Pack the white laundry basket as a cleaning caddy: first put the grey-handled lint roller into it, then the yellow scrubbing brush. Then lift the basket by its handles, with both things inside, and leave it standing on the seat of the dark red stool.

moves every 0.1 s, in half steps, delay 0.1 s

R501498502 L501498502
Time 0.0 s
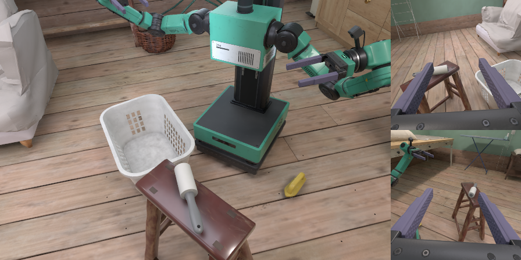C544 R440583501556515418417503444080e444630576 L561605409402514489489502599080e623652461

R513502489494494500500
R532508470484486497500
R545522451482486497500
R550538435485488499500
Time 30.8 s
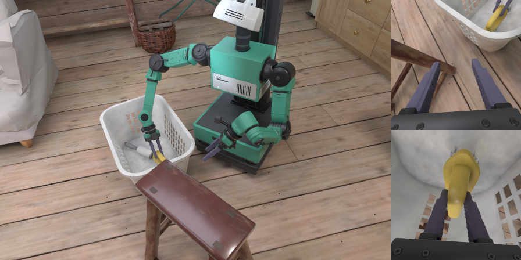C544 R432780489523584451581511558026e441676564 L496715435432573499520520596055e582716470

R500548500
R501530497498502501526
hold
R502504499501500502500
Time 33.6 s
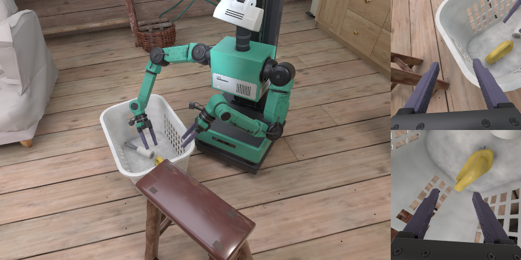C544 R422764496528575441549542577060e442671572 L470715456432569477492524597059e572715470

R479468526481478519500 L443510538506476504500e446428415
R480468528480478522500 L448512528508476506500e439428438
R478468528480480523500 L456510515511476507500e449446467
R479470530480480523500 L469508502515478508500e464466487
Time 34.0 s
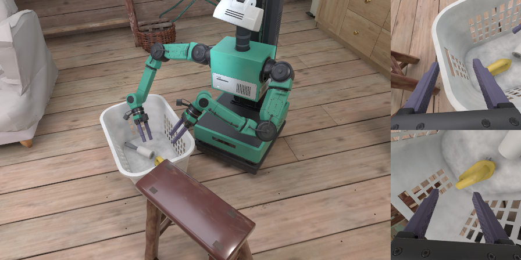C544 R417757502527571435527560576060e443667576 L457718464434568467473520594059e560702454

R478470535481482525500 L484506489519480506500e484478489
R479470537482484527500 L496506474521482506500e503482482
R479470537482486529500 L511504456522486508500e525480468
R479472539485488530500 L524506446523490507500e544478460
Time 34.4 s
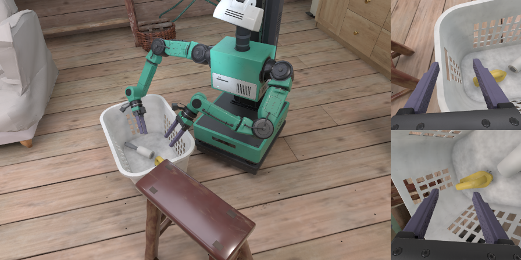C544 R412750510522566428504573568060e445661580 L454720460436570467458505591059e556696451

R480472540487490532500 L528510446521494506500e551488468
R481472544487492532500 L528514453516496503500
R480472547488492534500 L520510472509498501500
R480472547491494537500 L508502491
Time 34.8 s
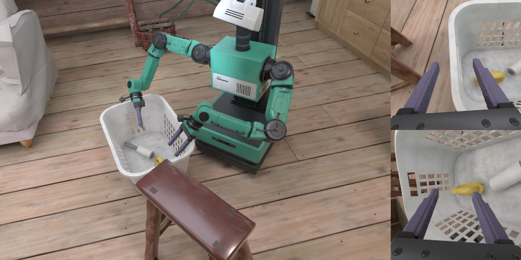C544 R407745520512563423481578560060e448655584 L460722449435571474454491588059e566693445

R480472549493498536500
R480472553497500535500
R480472555499502536500
R483472556502504537500
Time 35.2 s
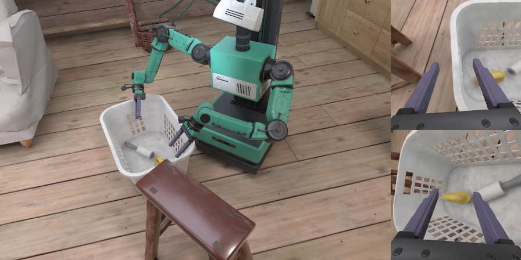C544 R403739530498561421462573557060e452648589 L460722449435571474454490588059e568694444

R484472558506506536500
R484474560509508533500
R486474564511510532500
R486472566515512531500
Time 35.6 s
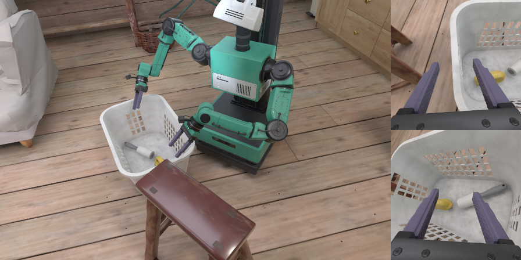C544 R399733545475561425445555563060e461642596 L460722449435571474454490588059e567694444

R489472567518514528500
R491474568519516525500
R492474570522518522500
R492474572523520520500
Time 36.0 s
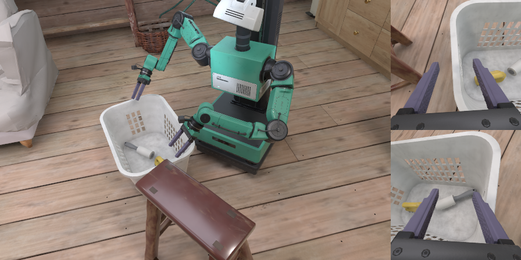C544 R396728560454563438444534576060e474638602 L460722449435571474454490588059e567694444

R495478573524522515500
R499482568522522509500
R501488542514514504500
R500494513
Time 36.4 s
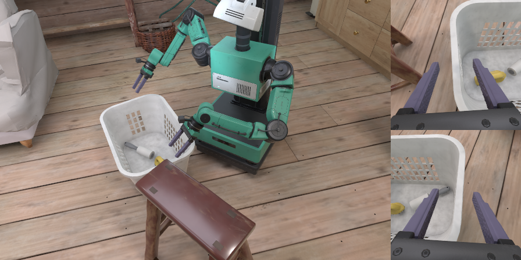C544 R395723575440567457454515588060e488636606 L460722449435571474454490588059e567694444

hold
hold
hold
hold
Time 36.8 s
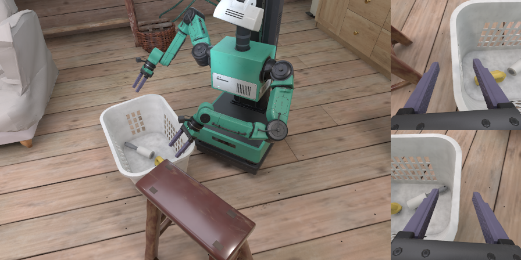C544 R395723575440568458455514588060e489636606 L460722449435571474454490588059e567694444

hold
hold
hold
R486530490513500508500 L485532494499500503500
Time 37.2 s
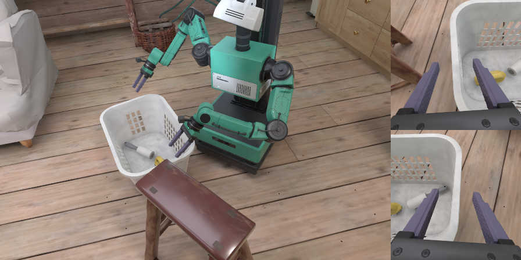C544 R395723575440568458455514588060e489636606 L460722449435571474454490588059e567694444

R472562478522500514500 L468564487496500506500
R458570470518500511500 L454574484
R450564470511500507500 L449568481
R453552473505500503500 L452556482
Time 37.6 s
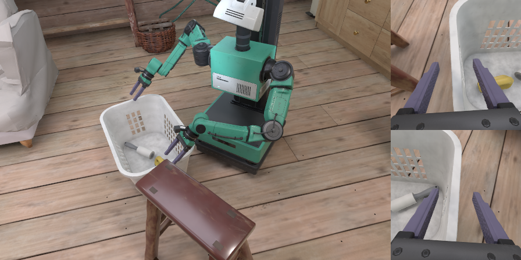C544 R388736570435568466454500589060e488654610 L452736445434570473454491588059e564697448

R461538479 L459542484499500503500
R472528484 L468530487
R480520490 L478520491
R490510495 L488510496
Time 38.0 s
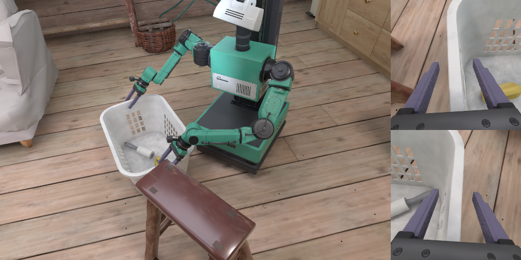C544 R380745566435568467454499589060e480666607 L444745442433569472454491588059e557697452

hold
hold
R500496500500500500460 L500496500500500500460
R500498500500500500460 L500498500500500500460
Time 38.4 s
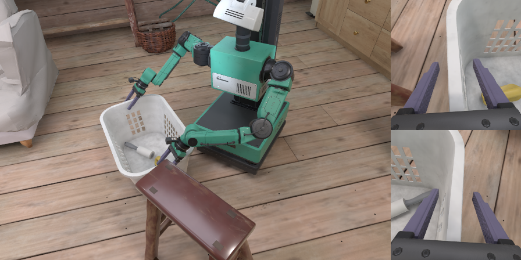C544 R379746565435568467454499589060e479668606 L443746442433569472454491588059e555697453

R500498500500500500460 L500498500500500500460
R501498502500500500473 L501498502500500500478
L502498499
hold
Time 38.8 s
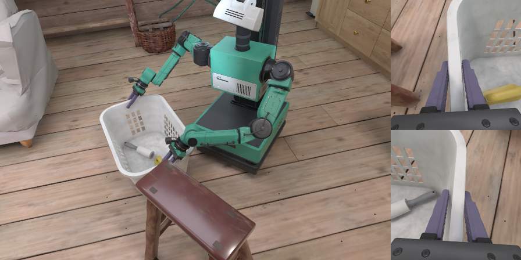C544 R379746565435568466453500588024e478667606 L443746442433569473454491588022e555697453

hold
R501496502 L502496499
R501490502 L502492499497500499500
R499482503e504494501 L501482497e499484498
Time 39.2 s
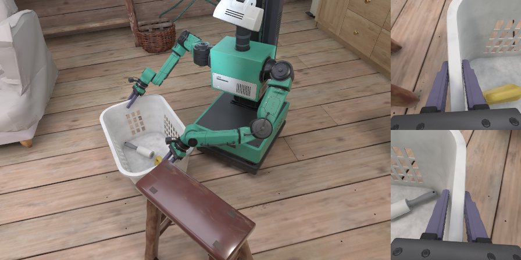C544 R379746565435568465453501588024e478667606 L443746442433569473455490589022e555697453

R499470503e504484499 L501472497e497472499
R499462503e504478501 L501462497e498466501
R499458503e504472501 L501458497e498462501
R499450503e504466501 L501450497e497458499
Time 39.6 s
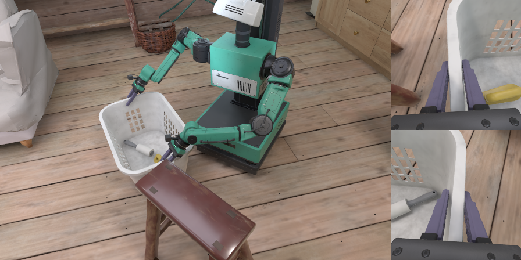C544 R379742565436568465453501588024e478662606 L443742442433569473455490589022e555693453

R499444503e505460503 L501444497e499456498
R499444503e504460501 L501444497e499456498
R499448503e504464501 L501448497e497458499
R499452504e504468501 L504452499e499460498
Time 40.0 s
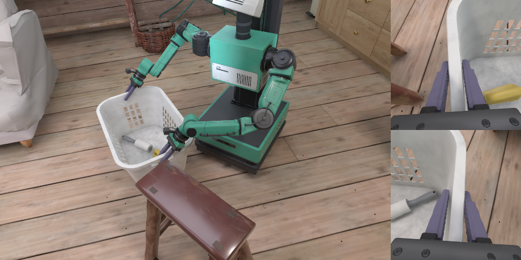C544 R379731565436568465453501588024e478652607 L443731442433569473455490589022e555683452

R499454504e506470500 L504452499e499460498
R499458504e506474500 L502456499e498460501
R499456503e506472500 L501456497e498460501
R499456503e504470501 L502456499e498460501
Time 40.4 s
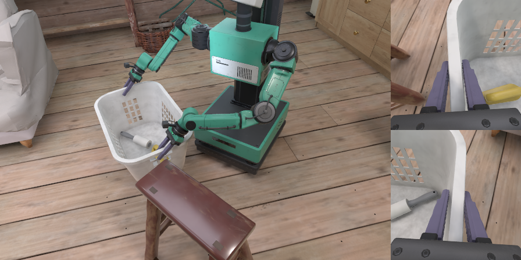C544 R379722565436568465453502588024e478643607 L443721442433569473455490589022e556675452

R501452504e506468500 L504454499e497458499
R501454504e507470502 L502454499e498458501
R499452504e506470500 L501452497e498458501
R499454504e504470501 L502454499e498458501
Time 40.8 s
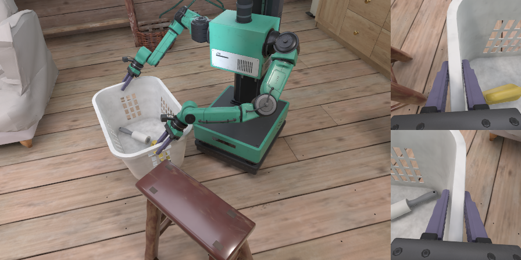C544 R379713565436568465453502588024e478634607 L443712442433569473455490589022e556666452

R501456504e504470501 L504456499e498458501
R501452504e504468501 L504454499e497458499
R501456504e504472501 L504458499e498460501
R501454502e504470501 L504454499e498458501
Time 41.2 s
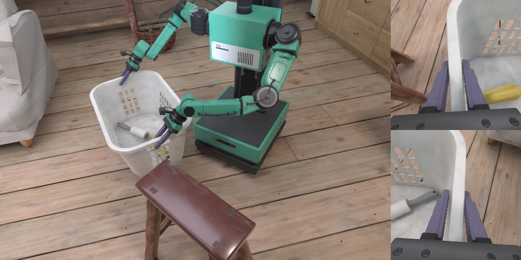C544 R379704565436568465454502589024e478625607 L443703442433569473455490589022e556657452

R499450503e504464501 L502450499e497456499
R501452504e504468501 L502456499e496458499
R501454504e507470502 L504458499e498462501
R501454504e504468501 L504456499e498462501
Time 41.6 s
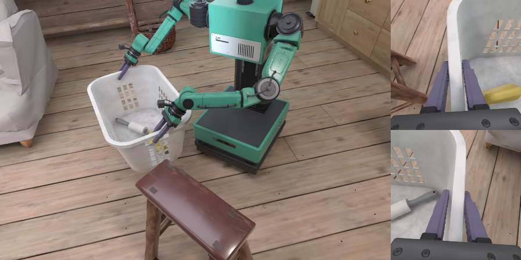C544 R379695565436568465454502589024e478617607 L443695442433569474455490589022e555648452

R501456504e504470501 L504456499e498460501
R501454504e504468501 L504456499e498458501
R501452502e502466499 L504454499e498456501
R501454502e502466499 L504454499e498456501
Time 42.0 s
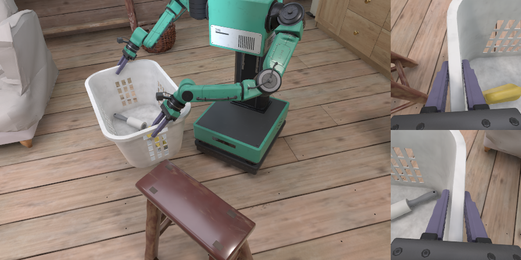C544 R379686565436568465454502589024e478608607 L443686442433569474455490588022e556639452

R501452504e502464499 L504452499e497456499
R501454504e503466501 L504454499e497458499
R501454504e504468501 L504454499e498460501
R501454504e504468501 L504456499e498460501
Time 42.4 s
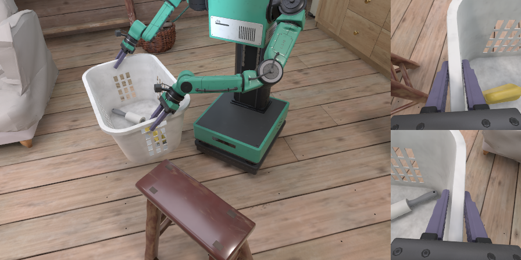C544 R379677565436568465453502588024e478599607 L443677442433569473454490588022e556630452

R501454504e503468501 L504454499e498458501
R501454504e502468499 L504454499e498458501
R501454504e502468499 L504454499e498458501
R501458504e502472499 L504460499e496458501
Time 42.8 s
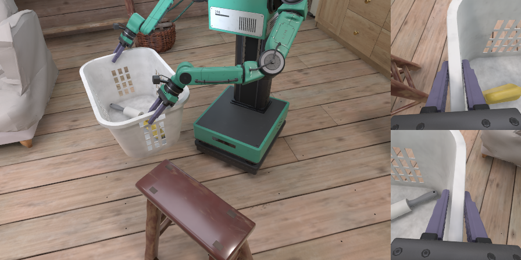C544 R379668565436568465453502589024e478590607 L443668442433569473454490588022e556621452

R501466504e504476499 L504466499e497460503
R501472504e502484499 L504472499e496470501
R501478504e502490499 L504480499e497482499
Re502500499 L504486499e496492501
